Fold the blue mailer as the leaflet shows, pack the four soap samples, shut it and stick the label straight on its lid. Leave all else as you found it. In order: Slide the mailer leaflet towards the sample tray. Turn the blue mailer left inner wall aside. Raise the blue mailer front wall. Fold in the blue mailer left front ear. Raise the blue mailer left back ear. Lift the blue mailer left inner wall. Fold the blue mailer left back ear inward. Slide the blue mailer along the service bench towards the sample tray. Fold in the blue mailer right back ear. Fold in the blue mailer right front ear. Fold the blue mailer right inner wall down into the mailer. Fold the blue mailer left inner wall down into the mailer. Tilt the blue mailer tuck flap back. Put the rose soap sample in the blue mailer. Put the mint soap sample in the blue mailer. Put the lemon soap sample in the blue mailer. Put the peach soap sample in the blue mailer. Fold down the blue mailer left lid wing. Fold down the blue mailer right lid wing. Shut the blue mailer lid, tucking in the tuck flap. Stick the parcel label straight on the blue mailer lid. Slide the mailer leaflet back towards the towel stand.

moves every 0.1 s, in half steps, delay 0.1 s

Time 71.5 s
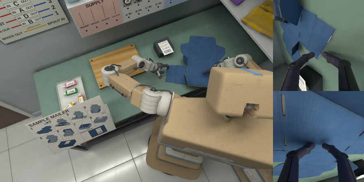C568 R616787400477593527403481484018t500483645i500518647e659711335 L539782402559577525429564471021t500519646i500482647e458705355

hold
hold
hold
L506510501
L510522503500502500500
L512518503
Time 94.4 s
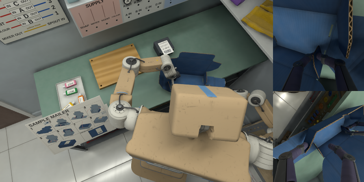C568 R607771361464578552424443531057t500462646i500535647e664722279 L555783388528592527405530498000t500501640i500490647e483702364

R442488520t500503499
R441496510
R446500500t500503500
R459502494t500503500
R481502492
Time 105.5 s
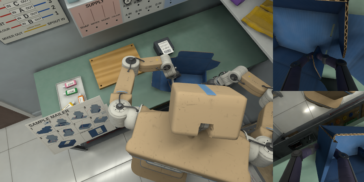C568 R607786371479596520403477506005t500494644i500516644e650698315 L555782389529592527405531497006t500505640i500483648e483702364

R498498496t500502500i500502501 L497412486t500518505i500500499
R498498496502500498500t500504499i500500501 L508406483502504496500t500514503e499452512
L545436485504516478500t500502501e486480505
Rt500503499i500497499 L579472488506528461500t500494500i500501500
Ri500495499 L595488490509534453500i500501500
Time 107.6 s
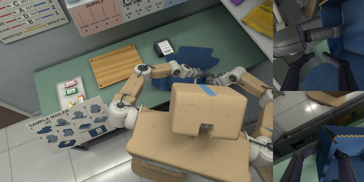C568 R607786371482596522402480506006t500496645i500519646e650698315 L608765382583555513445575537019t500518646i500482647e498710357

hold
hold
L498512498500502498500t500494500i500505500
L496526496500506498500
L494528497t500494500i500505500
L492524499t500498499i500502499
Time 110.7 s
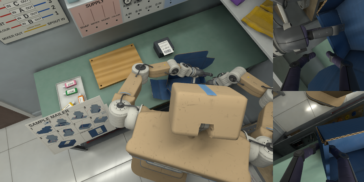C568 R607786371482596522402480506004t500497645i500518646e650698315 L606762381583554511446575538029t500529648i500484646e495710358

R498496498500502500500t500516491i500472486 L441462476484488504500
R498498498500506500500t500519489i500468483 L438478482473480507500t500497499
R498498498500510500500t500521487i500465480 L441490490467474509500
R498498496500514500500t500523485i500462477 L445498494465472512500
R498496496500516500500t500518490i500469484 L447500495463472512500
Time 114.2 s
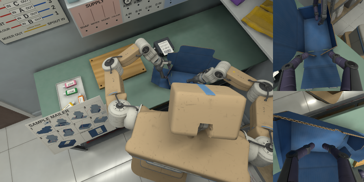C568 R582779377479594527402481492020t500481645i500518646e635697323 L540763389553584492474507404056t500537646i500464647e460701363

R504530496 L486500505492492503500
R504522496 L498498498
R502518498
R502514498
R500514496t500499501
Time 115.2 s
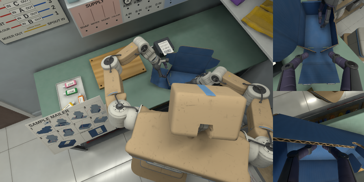C568 R582788377479593529402481492014t500487643i500518646e633702322 L537764391552585490481500402056t500537646i500464647e459699364

Rt500488505
Rt500487505
Rt500486505 L502496498
Rt500485505
Rt500484505
Rt500483506
Rt500483506
Rt500482506 L502502498
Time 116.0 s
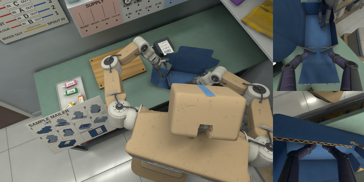C568 R582788377479593529402481492016t500485645i500518646e633702322 L537764391552585490481500402056t500537646i500464647e460699364

R504516496 L498528502500500502500
R504518496t500481505 L494554505
L496564502
Rt500480505 L506556497
L525538493502500500500
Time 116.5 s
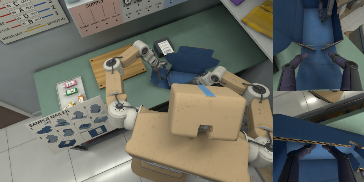C568 R582787377479593529402481492017t500485645i500518646e633702322 L536775391552585489481499402056t500537646i500464647e462703363

Rt500480505 L543518492
L553506489
Rt500480505 L555500488
L555498488
L551496489
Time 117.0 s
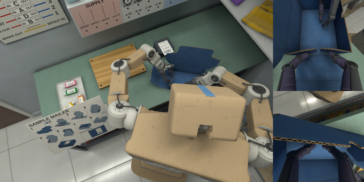C568 R581787377479593529402481492017t500484645i500518646e633702322 L548779389552585490481500402056t500537646i500464647e470706363

L545496489
L535498492
Rt500479505 L525498493
L517498494
L510496497
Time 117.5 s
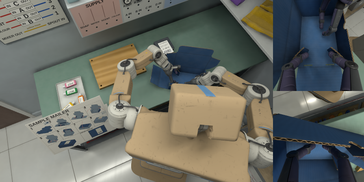C568 R581787377479593529402481492017t500484645i500518646e633702322 L557779387552585490481500402056t500536646i500464647e479707363

hold
L504498498
Rt500480506 L504498498
L504498498
hold
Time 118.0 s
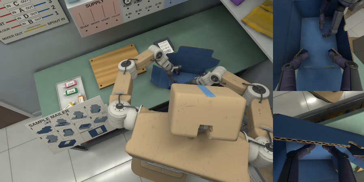C568 R581787377479593529402481492018t500484645i500518646e633702322 L558779387552585490481500402056t500536646i500464647e480707363

Li500499500
L504498498
hold
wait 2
Rt500479505 L498496498
L478492502
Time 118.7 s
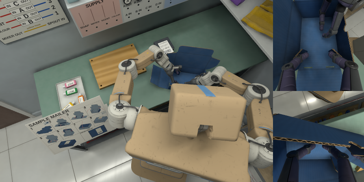C568 R581787377479593529402481492017t500484645i500518646e633702322 L558779387552585490481500402056t500536646i500464647e480707363

L452488507
L439486510
L439484510e450486505
L454466507
L472446505
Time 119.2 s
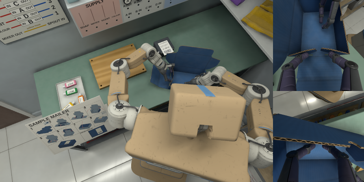C568 R581787377479593529402481492018t500483645i500518646e633702322 L546776389552585491481501402056t500536646i500464647e470705363

L486426501
L490416501e483454512
L494440499
hold
L502496498
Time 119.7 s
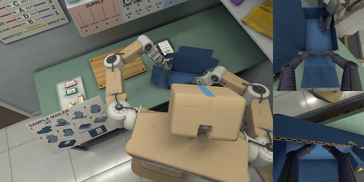C568 R581787377479593529402481492018t500483645i500518646e633702322 L542760390552585491481501402056t500537646i500464647e464697365

hold
hold
L490502501500500498500
L463508510497500494500e467494495
L426516520497500488500e436488488
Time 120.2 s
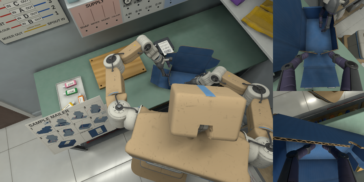C568 R581787377479593529402481492018t500483645i500518646e633702322 L541761390553584490481500402056t500537646i500464647e463697365

L392520525496500482500e411484477
L373518519498500478500e402486468
L374512511502500476500e403486460
L400504502504500479500e426488467
L441500498503500488500e460492482
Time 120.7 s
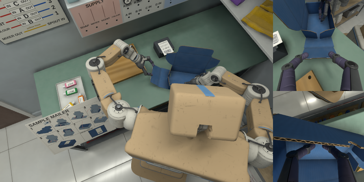C568 R581787377479593529402481492018t500483645i500518646e633702322 L512765395566574489481502402056t500537646i500464647e441693359

L476498498e485496493
hold
Rt500481505
hold
L502508498500500500500
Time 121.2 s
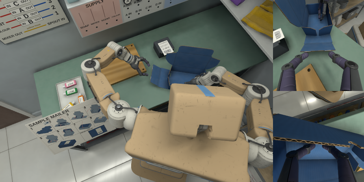C568 R581787377479593529402481492018t500483645i500518646e633702322 L507765395569572490481504402056t500537646i500464647e436692356

Rt500481506 L500554498499502492500
R505520493 L508594497497502488500
L541594490497500490500
L577568482
L592538480
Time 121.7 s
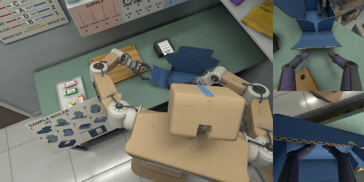C568 R581787377479593529402481492017t500484645i500518646e633702322 L512782394573567487480502402056t500537646i500464647e443701357

L589520481502500502500
L575500484504500502500
L557484486508498503500
L543468488515498505500
Rt500480505 L537460488525500506500
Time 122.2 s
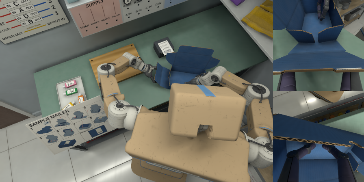C568 R581787377479593529402481492017t500484645i500518646e633702322 L531784391572569490481506402057t500537646i500464647e451708358

L537456486537498504500i500501500e469484495
L539454484547498503500e467488491
L542458478555500504500
Rt500480505 L544466477557508506500
L540476482552532513500
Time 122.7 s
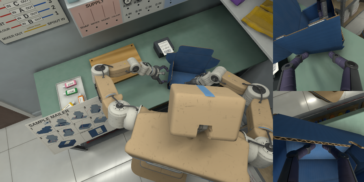C568 R581787377479593529402481492018t500484645i500518646e633702322 L541774387569570518480542411056t500537646i500464647e444705356

L535486486545560524500
L529494493537574526500
L525498493533578523500
L519502490536582520500e553460529
R505520493 L515506486542584518500
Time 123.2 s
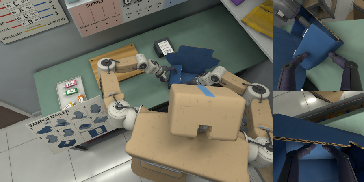C568 R581787377479593529402481492018t500484645i500518646e633702322 L548771385564576508434561457057t500537646i500464646e453701362

L512512483550584515500
L508514479550576513500
L503510486533546509500
Li500502500
L502500498502502500500
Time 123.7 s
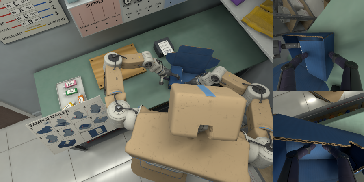C568 R581787377479593529402481492018t500484645i500518646e633702322 L550774381558581500421557523058t500537646i500463647e461694365

hold
Li500503500
L502502498500500504500i500506500
L506510497502498518500i500505500
R505518493 L508518499505496532500
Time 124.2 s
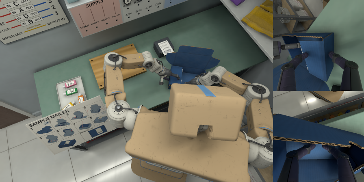C568 R581787377479593529402481492018t500484645i500518646e633702322 L550774381557582500420555524057t500537646i500463647e461694366

L508520499508494539500t500494499i500509498
L506522499510494543500
L504522500508494539500i500506499e600480500
L504522500508494535500t500495500i500507500
L502522500507494533500t500495500i500506500
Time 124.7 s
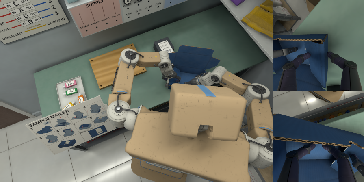C568 R581787377479593529402481492018t500483645i500518646e633702322 L551781382527596508406525522045t500532645i500471645e482690367

L500520500507496529500t500495500i500506500
L498518498504496524500t500495499i500506499
L494516499504498518500t500495499i500506499
L492512499503498514500t500496500i500506500
Rt500481506 L492510501503498510500t500496500i500506500
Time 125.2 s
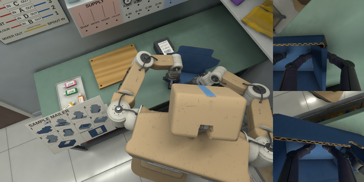C568 R581787377479593529402481492018t500484645i500518646e633702322 L550786382506599513402503520031t500525645i500477645e499690364

L492506501500500502500t500495499i500507499
L492504501499502494500t500494499i500509498
L490502501498502484500t500494499i500510498
L490500501496502478500t500494499i500512497
Rt500480505 L488496501493504475500i500514496
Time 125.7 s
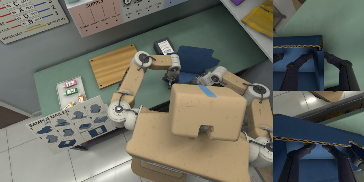C568 R582787377479593529402481492017t500484645i500518646e633702322 L548787382511599512402508520024t500519644i500479645e497691364

L490494501495504472500t500494498i500517494
L490492501495504472500t500493498i500519493
L490490501496504476500t500493498i500521492
Rt500479505 L492490501497502486500t500492498i500522492
L494492501499500494500t500491497i500524490
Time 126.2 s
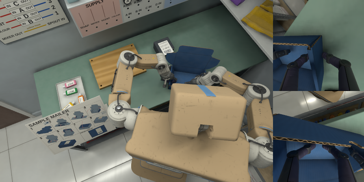C568 R582787377479593529402481492017t500484645i500518646e633702322 L547786383531595507407529523021t500516644i500479646e479693367

Li500526489
Lt500490496i500527488
L496494500i500528488
Lt500489495i500528487
Lt500488495i500529486
L496494500500500496500t500487495i500530485
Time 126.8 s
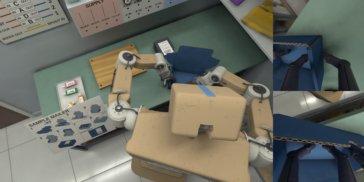C568 R581787377479593529402481492017t500484645i500518646e633702322 L547786383532594507407530522019t500516644i500480646e478694367

L498492500499500492500t500486494i500532484
R505520493 L498492500499502492500i500532483
L498492500499502492500t500485493i500533482
L498492500497502490500t500482492i500534481
L498490500497502488500t500480491
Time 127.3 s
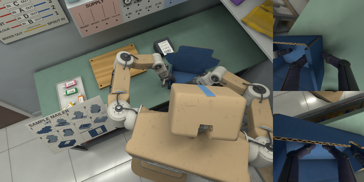C568 R582787377479593529402481492017t500484645i500518646e633702322 L547786383537593506409535523012t500515644i500487645e475694367

Rt500479505 L498490500498502484500t500479491i500529483
L500488500498502484500t500478490
L500488500499502488500t500478489i500527483
L500488500t500477488i500531481
L502490498500500496500t500476487i500532479
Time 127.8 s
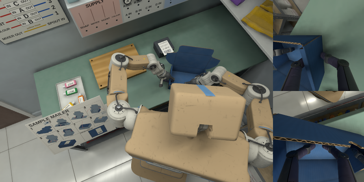C568 R581787377479593529402481492018t500483645i500518646e633702322 L546786383545589503413544524005t500512644i500490644e469696366

L502490498i500533478
R505520493 Lt500475486i500534476
hold
L502492500500500500500t500473485i500536475
L502492498503498510500i500537474
L504494498504496522500t500472484i500537473
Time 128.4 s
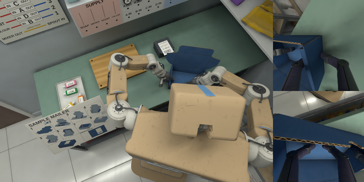C568 R581787377479593529402481492018t500484645i500518646e633702322 L547785383546589503413544523005t500512644i500491644e468696366

L506496495505496532500t500471483i500538471e573472507
L506496497508496535500
L506498497508496537500
L504500498508494535500t500470481
L504502498507494533500
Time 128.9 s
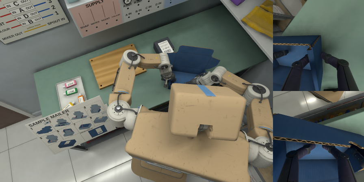C568 R581787377479593529402481492018t500483645i500518646e633702322 L547786383521597509404519522003t500512645i500493643e486691367

L504502498507496531500i500536474
L502504498505496528500i500535475
L502504498504496522500
L500502496503498514500i500534477
hold
